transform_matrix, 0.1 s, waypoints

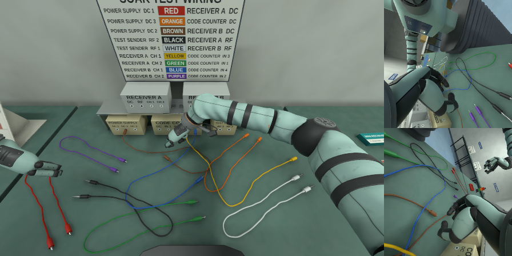R 497 64 89, 24 14 -96, -51 86 0, 8, tips 15 25 91, 15 54 92, 5 36 62. L 332 353 201, 32 -12 -94, 34 94 -1, 8, tips 14 -24 90, 15 -55 92, 5 -36 62. Base. Head 0 39. Camera 151 2 553, 68 0 -73, 0 -100 0
right matrix: -0.829 -0.506 0.239 0.497 -0.486 0.862 0.143 0.064 -0.278 0.003 -0.961 0.089; gripper: 0.008; thumb: 0.015 0.025 0.091; index: 0.015 0.054 0.092; middle: 0.005 0.036 0.062
left matrix: -0.882 0.345 0.322 0.332 0.322 0.939 -0.125 0.353 -0.345 -0.006 -0.939 0.201; gripper: 0.008; thumb: 0.014 -0.024 0.090; index: 0.015 -0.055 0.092; middle: 0.005 -0.036 0.062
base: 0.000 0.000 0.000
head: 0.000 0.681

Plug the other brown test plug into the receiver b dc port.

right matrix: -0.747 -0.622 0.235 0.488 -0.592 0.783 0.192 0.085 -0.303 0.005 -0.953 0.084; thumb: 0.015 0.025 0.090; index: 0.015 0.055 0.091
left matrix: -0.884 0.337 0.323 0.332 0.315 0.941 -0.120 0.353 -0.344 -0.004 -0.939 0.201; gripper: 0.009; thumb: 0.015 -0.025 0.090; index: 0.014 -0.055 0.092; middle: 0.005 -0.036 0.061
base: 0.000 -0.001 0.000
head: 0.006 0.679
